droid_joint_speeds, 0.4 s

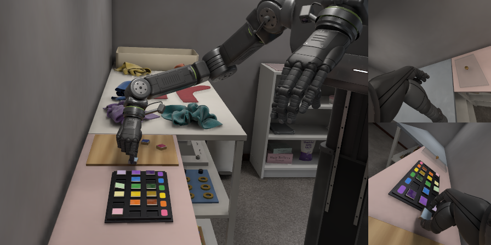R joints -22 50 14 89 86 -59 -64, 366 -451 42, -1 0 -100, 75 66 -1, 12, tips 13 23 104, 13 57 105, 5 37 53, -8 35 47, -18 35 43. L joints 133 40 -126 129 73 -63 91, 465 121 360, 0 0 -100, -100 0 0, 81, tips 13 10 103, 18 -89 104, 3 -90 105, -11 -90 102, -24 -88 86. Torso joints 798. Base. Camera 967 425 519, -64 -70 -32, -75 66 5

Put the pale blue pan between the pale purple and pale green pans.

[0.76, -0.10, -0.56, -0.30, -0.11, -0.24, -0.16, 1.00, 0.000, 0.000, 0.000, 0.000, 0.000, 0.000, 0.000, 0.000, 0.000, -0.001, 0.003, -0.003, 0.000, 0.000, 0.000, 0.00, 0.00, 0.00, 0.01, 0.00, 0.00, 0.01, 0.00, 0.000, 0.000, 0.000, 0.000, 0.000, 0.000, 0.000, 0.000, 0.000, 0.000, 0.000, 0.000, 0.000, 0.000, 0.000, 0.000, 0.000, 0.000, 0.000]
